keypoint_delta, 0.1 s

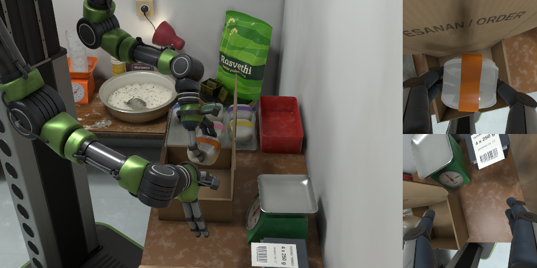R 16 911 931, 41 88 24, -20 35 -91, 126, tips 0 -75 146, 12 74 147, -12 74 147. L 13 925 1176, 33 93 -13, -33 -2 -94, 65, tips 0 41 145, 12 -41 147, -12 -40 146. Base. Camera 1098, 0 60 80, 100 0 0

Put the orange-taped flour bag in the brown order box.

R500500500i500500500m500500500 L495532460533486506497499483t500491499i500508499m500509499 B500500500
